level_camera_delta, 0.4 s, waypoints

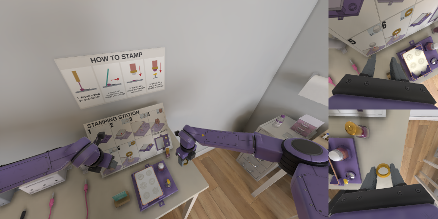R 108 623 346, 0 100 0, 79 0 61, 39. L -251 547 288, 6 95 31, 98 0 -20, 40. Base. Camera 1465, 0 62 78, 100 0 0

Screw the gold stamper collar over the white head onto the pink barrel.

R478482496500435500496 L500500500 B500500500
